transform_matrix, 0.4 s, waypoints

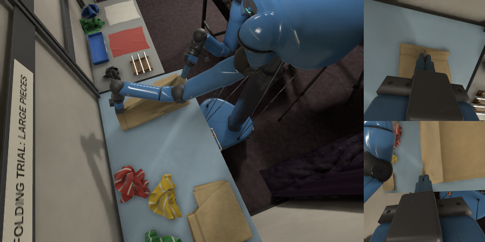R 348 70 1026, 34 64 -69, 37 -76 -53, 3. L 731 273 910, 30 15 -94, 44 -90 0, 6. Base. Camera 260 706 1826, 8 -40 -91, -99 -11 -4
right matrix: 0.865 0.371 0.338 0.348 0.077 -0.764 0.640 0.070 0.496 -0.528 -0.689 1.026; gripper: 0.003
left matrix: 0.847 0.437 0.304 0.731 0.411 -0.900 0.146 0.273 0.338 0.002 -0.941 0.910; gripper: 0.006
base: 0.000 0.000 0.000

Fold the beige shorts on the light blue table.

right matrix: 0.868 0.367 0.334 0.348 0.074 -0.762 0.644 0.068 0.490 -0.534 -0.688 1.026; gripper: 0.000
left matrix: 0.852 0.435 0.291 0.732 0.411 -0.900 0.144 0.271 0.325 -0.003 -0.946 0.909
